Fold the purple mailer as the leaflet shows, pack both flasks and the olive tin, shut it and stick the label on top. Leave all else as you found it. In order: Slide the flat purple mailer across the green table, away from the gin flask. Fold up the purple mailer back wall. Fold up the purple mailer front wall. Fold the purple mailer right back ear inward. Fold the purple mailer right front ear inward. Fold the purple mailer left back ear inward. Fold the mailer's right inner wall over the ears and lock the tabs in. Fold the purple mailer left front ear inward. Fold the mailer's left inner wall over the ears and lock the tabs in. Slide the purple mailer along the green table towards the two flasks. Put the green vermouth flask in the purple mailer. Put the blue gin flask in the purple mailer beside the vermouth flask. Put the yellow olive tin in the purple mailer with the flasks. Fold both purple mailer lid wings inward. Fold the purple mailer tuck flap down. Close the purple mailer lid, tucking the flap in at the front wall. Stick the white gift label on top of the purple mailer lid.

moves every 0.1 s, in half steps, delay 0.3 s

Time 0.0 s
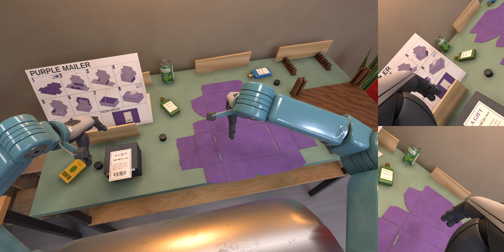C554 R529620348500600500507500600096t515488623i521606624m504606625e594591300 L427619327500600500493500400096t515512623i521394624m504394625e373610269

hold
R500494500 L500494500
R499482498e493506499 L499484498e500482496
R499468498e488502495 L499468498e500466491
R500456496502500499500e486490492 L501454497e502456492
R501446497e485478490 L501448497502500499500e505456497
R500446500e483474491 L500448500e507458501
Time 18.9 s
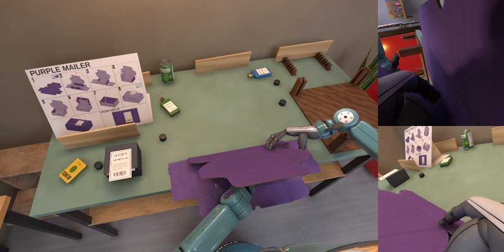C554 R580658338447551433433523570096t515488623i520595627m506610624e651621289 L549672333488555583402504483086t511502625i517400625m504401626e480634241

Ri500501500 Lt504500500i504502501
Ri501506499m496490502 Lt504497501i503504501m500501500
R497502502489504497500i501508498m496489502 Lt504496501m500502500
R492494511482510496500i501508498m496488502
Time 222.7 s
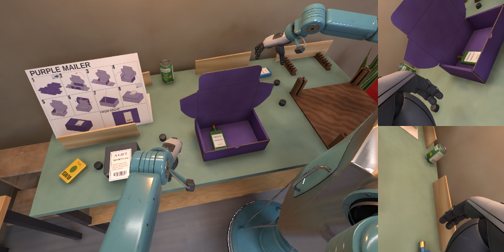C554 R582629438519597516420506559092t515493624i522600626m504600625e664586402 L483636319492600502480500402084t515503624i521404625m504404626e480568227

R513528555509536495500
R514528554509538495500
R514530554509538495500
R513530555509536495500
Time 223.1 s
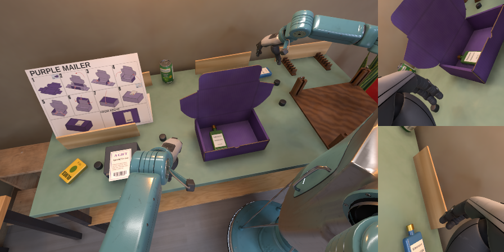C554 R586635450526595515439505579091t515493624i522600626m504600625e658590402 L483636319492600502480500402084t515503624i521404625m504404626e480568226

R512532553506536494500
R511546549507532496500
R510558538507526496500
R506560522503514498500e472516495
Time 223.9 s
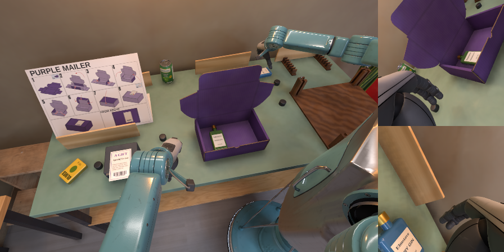C554 R590653467537593509476500597091t515493624i522600626m504600625e641598402 L483636319492600502480500402084t515503624i521404625m504404626e480568226

hold
R500504500t500502500i500498500m500497500
R500524500t500505500i500496500m500495500
R503546501i500496500m500495500
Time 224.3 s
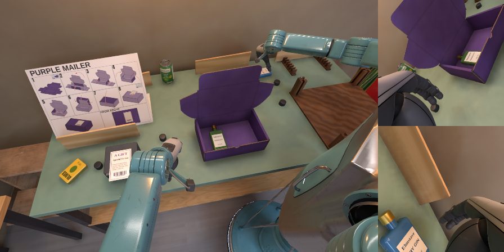C554 R590654467536593509475500597091t515493624i522600626m504600625e641598401 L483636319492600502480500402084t515503624i521404625m504404626e480568227

R503554501t500504500i500496500m500495500
R500550500t500504500i500496500m500495500
R499542498t500504500i500496500
R499536498t500502500i500499500m500499500
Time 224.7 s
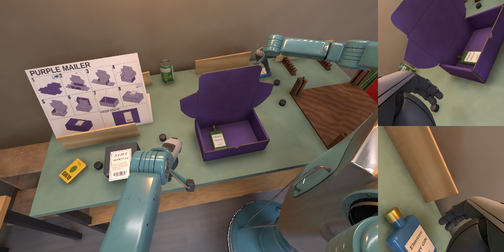C554 R591662467536593509475500597081t515498625i521595626m504594625e639601400 L483636319492600502480500402084t515503624i521404625m504404626e480568227

R500522500t500509500i500495500m500497500
R500508500t500501500i500499500m500499500
Rt500507500i500495500m500497500
Rt500497500i500501500m500501500
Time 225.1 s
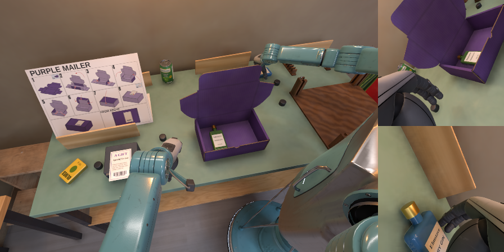C554 R590670467536593509475500597073t515503625i521591626m504591625e637604398 L483636319492600502480500402084t515503624i521404625m504404626e480568227

hold
hold
hold
R498498501
hold
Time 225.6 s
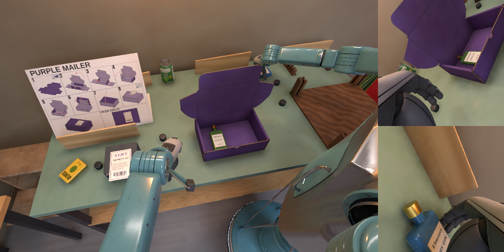C554 R591670467536593509475500597072t515504625i521590626m504590625e637604398 L483636319492600502480500402084t515503624i521404625m504404626e480568227

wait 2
Rt500503500i500496500m500495500
hold
Rt500503500m500495500
Rt500503500i500496500m500495500
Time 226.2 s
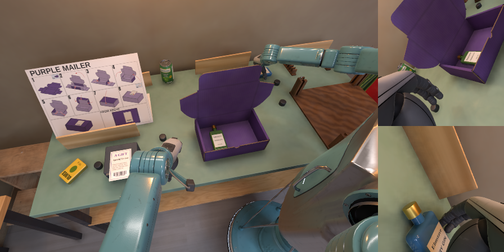C554 R590670467536593509475500597071t515504625i521589626m504590625e637604398 L483636319492600502480500402084t515503624i521404625m504404626e480568227

Rt500503500i500496500m500495500
Rt500503500i500496500m500495500
Rt500503500i500496500m499500500
Rt500503500i500495500m500501500
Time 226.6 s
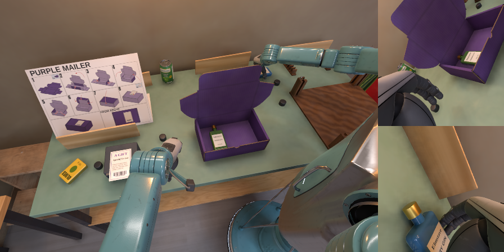C554 R590670467536593509475500597061t515507625i521584626m504583625e637604398 L483636319492600502480500402084t515503624i521404625m504404626e480568227

Rt500504500i500495500m500502500
Rt500499500i500499500m500499500
Rt500507499i500496499m500497499
Rt501515498i499491498m500494499
Rt501521497i499488498m500493499
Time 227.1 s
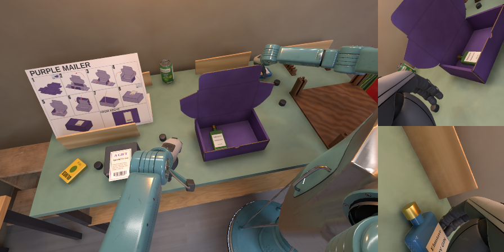C554 R590670467536593509475500597057t515509625i521580626m504583625e637604398 L483636319492600502480500402084t515503624i521404625m504404626e480568227

R500500500t501519498
Rt501520497i500485498m500492499
hold
hold
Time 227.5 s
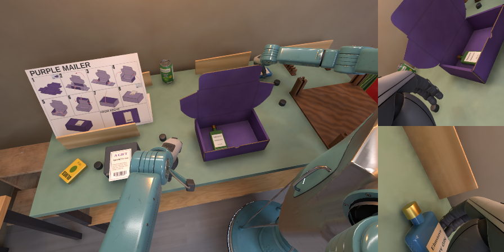C554 R590670467536593509475500597053t516512624i521579625m504580625e637604398 L483636319492600502480500402084t515503624i521404625m504404626e480568227

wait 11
R500486500
R500462500
R500446500
R499446498
R500462500
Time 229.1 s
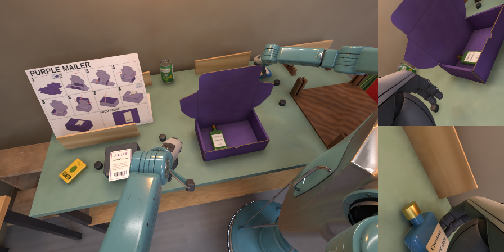C554 R590668467536593509475500597053t516511624i521579625m504579625e638603399 L483636319492600502480500402084t515503624i521404625m504404626e480568227

R500482500
hold
hold
R498468501e506484510
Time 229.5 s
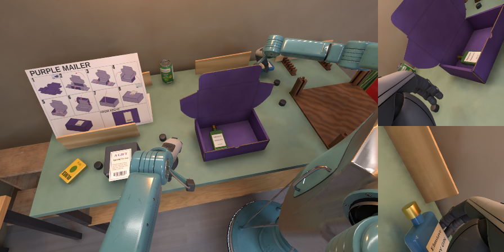C554 R590659467536593509475500597053t516511624i521579625m504579625e641600400 L483636319492600502480500402084t515503624i521404625m504404626e480568227

R498432501e513472515
R500408500e516466516
R500404500e511466515
R500418500e507470512
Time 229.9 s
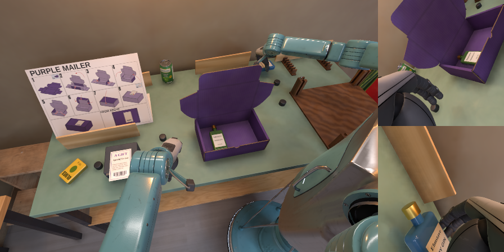C554 R590654467536593509475500597053t516511624i521579625m504579625e642597402 L483636319492600502480500402084t515503624i521404625m504404626e480568226

R500440500
R500468500
hold
hold
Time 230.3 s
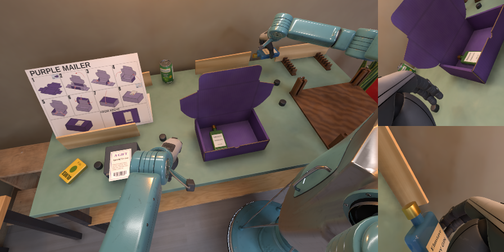C554 R590636467536593509475500597053t516511624i521579625m504579625e644591404 L483636319492600502480500402084t515503624i521404625m504404626e480568227

hold
B500501499
B499506493
B497515481
B496525467
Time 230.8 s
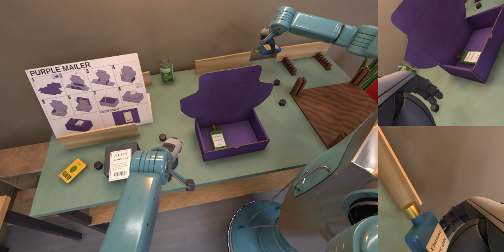C554 R590634467536593509475500597053t516511624i521579625m504579625e644591404 L483636319492600502480500402084t515503624i521404625m504404626e480568227

Rt500521497 B495534454
B493542444
B493548436
B493552431
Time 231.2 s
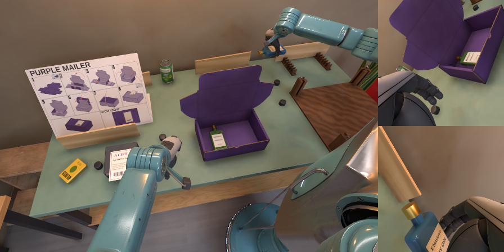C554 R599634461537593506483500598053t516511624i521579625m504579625e649591392 L481636322492600502472500404084t515503624i521404625m504404626e469568230

B493554429
B493553429
B493551432
B493546438
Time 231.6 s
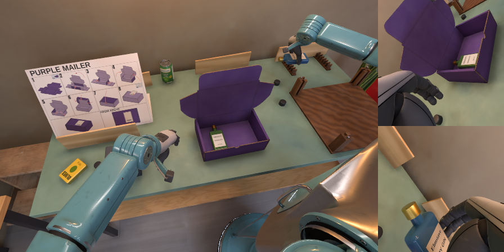C554 R621634441537593499503500600053t515511624i521579625m504579625e656591363 L477636329493600504453500411084t515503624i521404625m504404626e446568242

B494540446
B495532456
B496523469
B498513483
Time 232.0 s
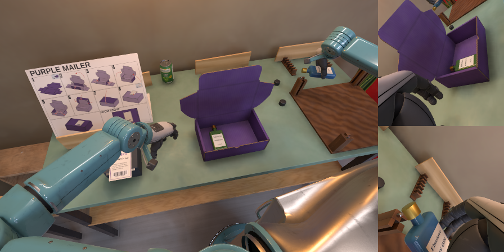C554 R638633417536593491523500597053t515511624i521579625m504579625e657591335 L474636337494600505436500423084t515503624i521404625m504404626e427568258

hold
hold
hold
hold
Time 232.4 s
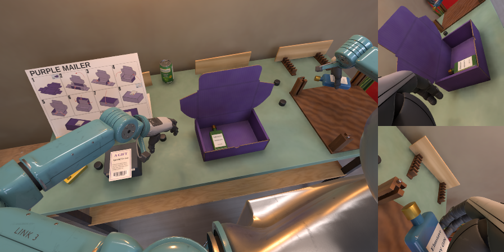C554 R643633407536593488531500595053t515511624i521579625m504579625e655591326 L474636340494600506430500428084t515503624i521404625m504404626e422568264

hold
hold
hold
R482502489500488500500
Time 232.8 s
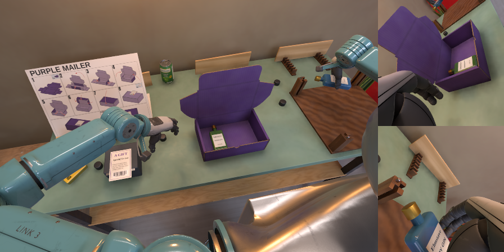C554 R643634408536593488531500595053t515511624i521579625m504579625e656591326 L474636340494600506430500428084t515503624i521404625m504404626e422568263

R462504478500476500500
R448506469500468500500
R445508467500464500500
R441508464500462500500
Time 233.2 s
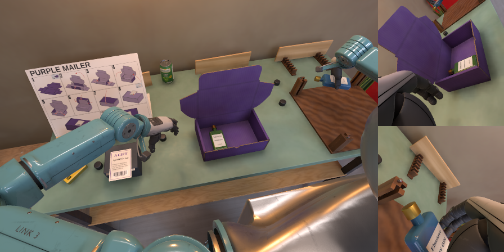C554 R641634406536593491525500597053t515511624i521579625m504579625e657592325 L474636340494600506430500428084t515503624i521404625m504404626e422568263

R441508464498462501500
R439508465498462501500
R441508464500462500500
R441508464500462500500
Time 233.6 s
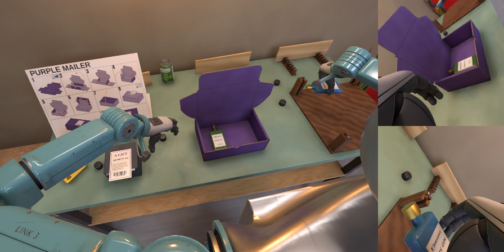C554 R629636399538593501498500600053t515511624i521579625m504579625e661593320 L474636340494600506430500428084t515503624i521404625m504404626e422568263

R441508464498460501500
R442508466498460501500e508496493
R442508466500462500500e507496496
R442508466501462502500
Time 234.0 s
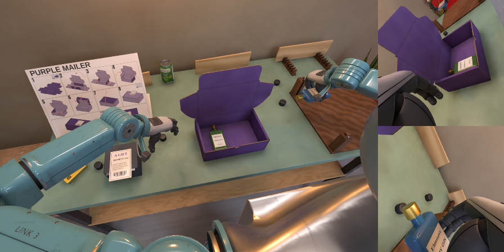C554 R616638392536593511470500595053t515511624i521579625m504579625e663594318 L474636340494600506430500428084t515503624i521404625m504404626e422568263

R441508464499462503500
R441508464498462501500
R442508466500462500500
R441508469500462500500
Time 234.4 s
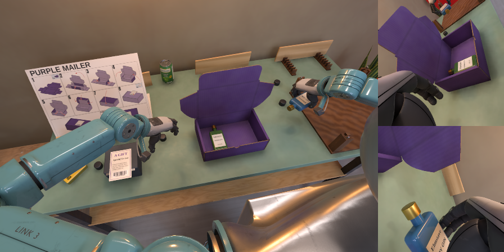C554 R603640385531593521444500583053t515511624i521579625m504579625e664594317 L474636340494600506430500428084t515503624i521404625m504404626e422568263

R439506470500462500500
R440504474500460500500
R439504477498460501500
R437502482498462501500
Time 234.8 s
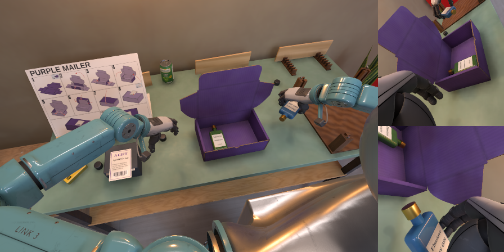C554 R590642378524593529423500564053t515511624i521579625m504579625e662595318 L474636340494600506430500428084t515503624i521404625m504404626e422568263

R436500488500462500500
R435498491501462502500
R435498491501462502500
R433498492500462500500
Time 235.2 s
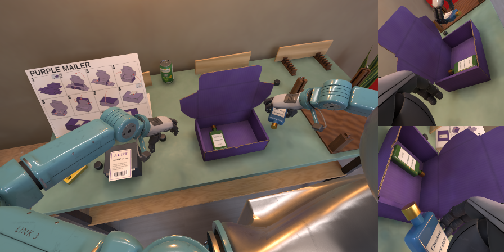C554 R576643374515593534408500538053t515511624i521579625m504579625e657597321 L474636340494600506430500428084t515503624i521404625m504404626e422568263

R434498493500462500500
R434498493500462500500
R436500492500462500500t502521497m501492498
R443520493500466500500e455498523
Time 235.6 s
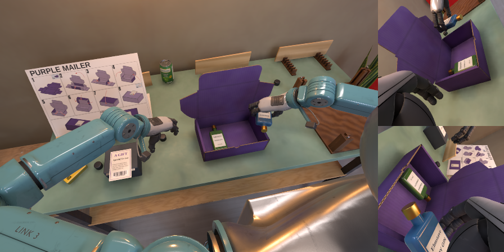C554 R562642372504593537401500511053t515511624i521579625m504579625e649597327 L474636340494600506430500428084t515503624i521404625m504404626e422568263

R454544496498472501500
R474564499500484500500
R492576498
R501574497
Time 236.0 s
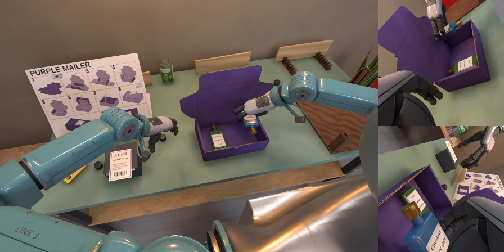C554 R548645371494593537401500484053t516511624i522579625m505579625e639597332 L474636340494600506430500428084t515503624i521404625m504404626e422568263

R502568499
R500554500
R500540500
R502520499
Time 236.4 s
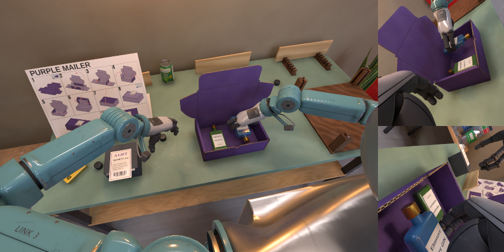C554 R546661370493593537402500480053t516511624i522579625m505579625e636604330 L474636340494600506430500428084t515503624i521404625m504404626e422568263

hold
R499500498
hold
Rt500516499i499490499m500494499
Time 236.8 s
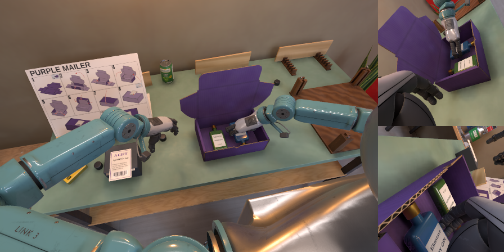C554 R546668371493593537402500480053t516511624i522579625m505579625e635606328 L474636340494600506430500428084t515503624i521404625m504404626e422568263

Rt500505500i500497500m500498500
Rt500499500i500501500m500501500
Rt500499500i500501500
Rt500499500i500502500m500502500
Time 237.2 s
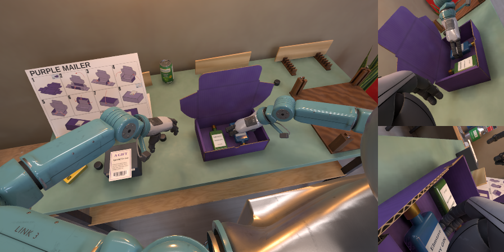C554 R546669370493593537402500480053t516511624i521579625m505579625e634606328 L474636340494600506430500428084t515503624i521404625m504404626e422568263

Rt500498500i500502500m500502500
Rt500495500i500507500m500506500
Rt499490500i500512500m500511500
Rt499490500i500513500m500513500
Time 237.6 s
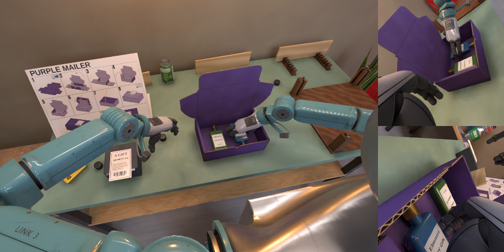C554 R546668370493593537402500480058t516508625i522581625m505581625e634606328 L474636340494600506430500428084t515503624i521404625m504404626e422568263

hold
hold
hold
hold
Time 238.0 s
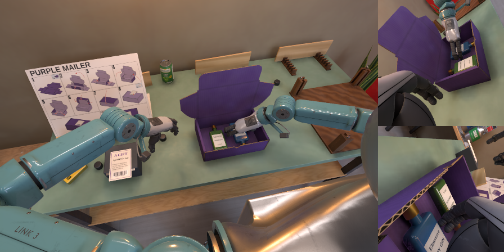C554 R546668370493593537402500480082t515498625i522595625m505594625e634606328 L474636340494600506430500428084t515503624i521404625m504404626e422568263

hold
Rt500501500
hold
R500496500
R500470500
R501440502
R501420502
R504416500498502501500
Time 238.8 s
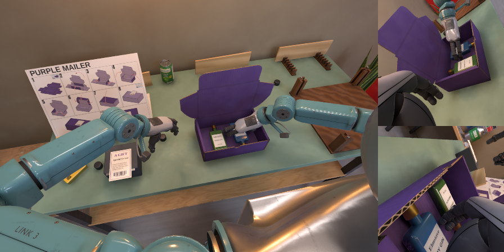C554 R546666370493593537402500480083t515498625i522596625m505596625e635605329 L474636340494600506430500428084t515503624i521404625m504404626e422568263

R526424497494508501500
R553436496491518500500
R578456495488526502500e570468481
R595474493485530502500
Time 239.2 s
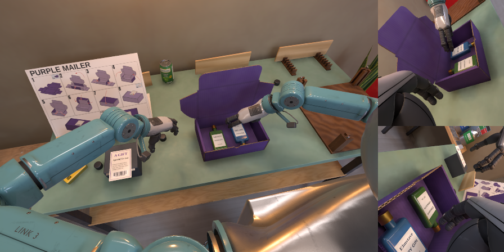C554 R549649370493593535402499483083t515498625i522596625m505596625e640599331 L474636340494600506430500428084t515503624i521404625m504404626e422568263

R601482492482532501500
R600482490482534501500
R601482492483534503500
R599482492483534503500
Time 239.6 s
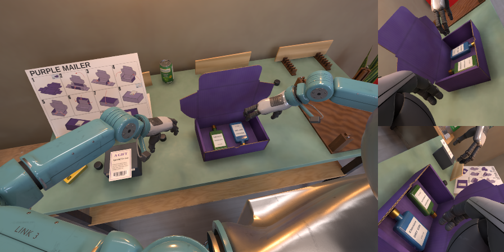C554 R568642368499596526400498504083t515498625i522596625m505596625e656592325 L474636340494600506430500428084t515503624i521404625m504404626e422568263

R592484492484530500500
R583486492486526499500
R563488494489522501500
R542492497494516501500
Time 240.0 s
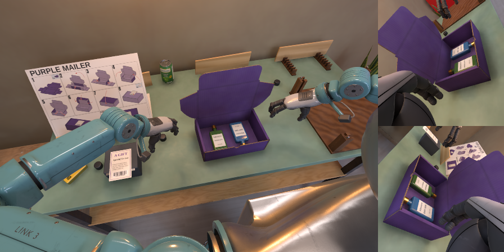C554 R589638366502599514404498529083t515498625i522596625m505596625e670585314 L474636340494600506430500428084t515503624i521404625m504404626e422568263

R521496500496506500500
R507500501
hold
hold
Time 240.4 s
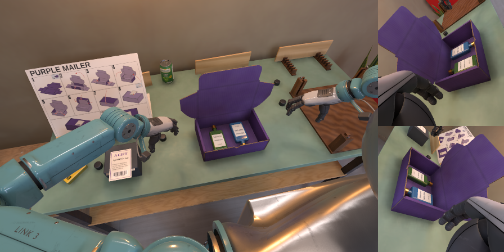C554 R599636365503600508408499540083t515498625i522596625m505596625e676580309 L474636340494600506430500428084t515503624i521404625m504404626e422568263

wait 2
L480502497500490500500t500504500i500496500m500496500
L459504496500478500500
L443504493500468500500
L436506492499464503500i500499500
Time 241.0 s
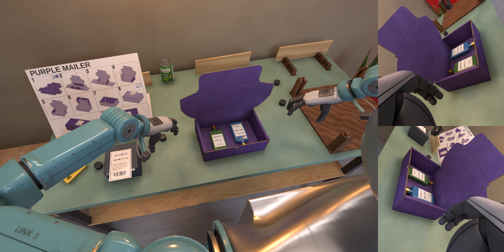C554 R599636365503600508408500539083t515498625i522596625m505596625e676580309 L474636340494600506431500428084t515503624i521404625m504404626e422568262

L433506492499464503500
L432506493501464502500
L432504493501462502500
L432504493499462503500
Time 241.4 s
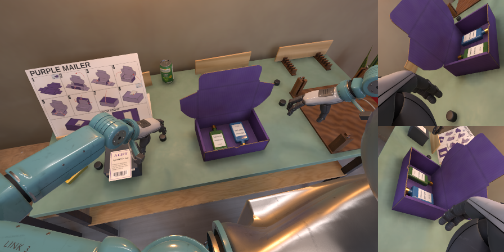C554 R599636365503600508408500539083t515498625i522596625m505596625e676580309 L461637339492600504450499413092t515507624i521400625m504400626e420567255

L432506493499462503500
L432506493501462502500
L432506493500464500500
L432506493498464501500
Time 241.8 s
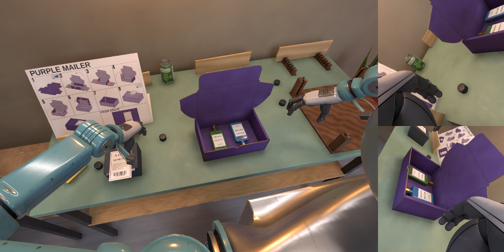C554 R599636365503600508408500539083t515498625i522596625m505596625e676580309 L446638337490599501476499403092t515507624i521400625m504400626e420567249

L433506494499462503500
L433506494499462503500
L432504493501464502500
L432504493501464502500
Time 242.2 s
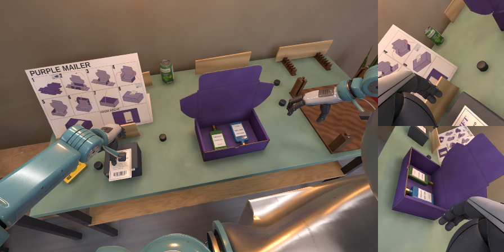C554 R599636365503600508408500539083t515498625i522596625m505596625e676580309 L432640335490599498503499400092t515507624i521400625m504400626e420567246

L432506493499462503500
L434506493499462503500
L433506492499462503500
L432506493501464502500
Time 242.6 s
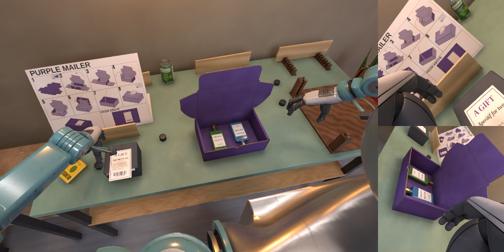C554 R599636365503600508408500539083t515498625i522596625m505596625e676580309 L417641334490599495531499405092t515507624i521400625m504400626e420567245

L430506494501464502500
L432506493499462503500
L434506493499462503500e500500525
L434508493499464503500
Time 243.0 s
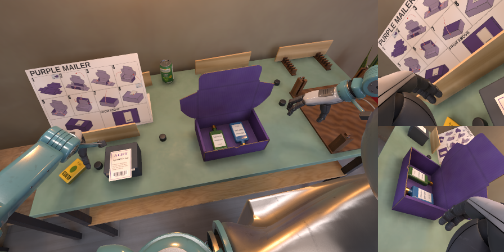C554 R599636365503600508408500539083t515498625i522596625m505596625e676580309 L402642332490599492556499417092t515507624i521400625m504400626e420568247

L440524495501468502500
L451546495501474502500
L473552497498486501500
L492546498
